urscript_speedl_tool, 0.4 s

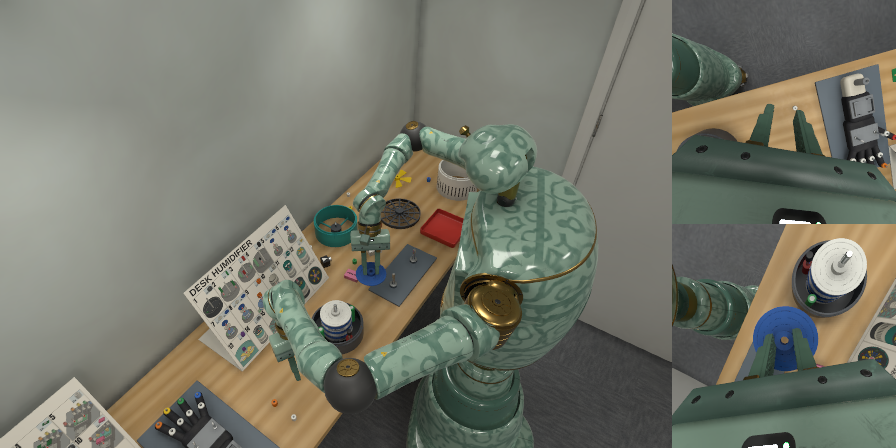R 42 1079 917, 0 92 -39, -100 -1 -2, 25. L -136 1037 571, 14 94 -31, -91 -1 -42, 28. Base. Camera 1251, -4 69 72, 100 6 0

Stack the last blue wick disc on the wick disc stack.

speedl(in_tool([0.167, 0.189, 0.036, -0.09, -0.01, 0.24]), a=5) # right
rq_move(255) # right
speedl(in_tool([0.000, 0.000, 0.000, 0.00, 0.00, 0.00]), a=5) # left
rq_move(189) # left
set_base([0.000, 0.000, 0.000])
